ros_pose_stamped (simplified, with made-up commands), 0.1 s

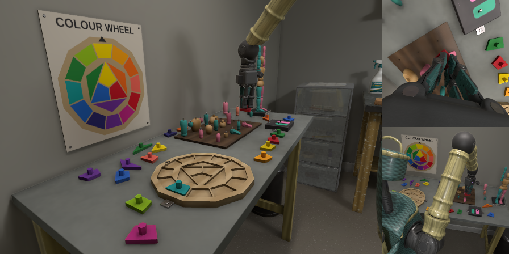R 750 -192 112, 1 0 -100, -91 41 -1, 8. Base. Camera 62 570 297, 80 -53 -27, -56 -83 -4
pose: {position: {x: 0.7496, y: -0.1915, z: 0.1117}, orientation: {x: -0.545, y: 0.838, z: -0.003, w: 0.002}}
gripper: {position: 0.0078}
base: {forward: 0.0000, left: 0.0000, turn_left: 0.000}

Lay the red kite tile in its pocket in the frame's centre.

pose: {position: {x: 0.7149, y: -0.1489, z: 0.1190}, orientation: {x: -0.624, y: 0.781, z: 0.001, w: -0.001}}
gripper: {position: 0.0000}
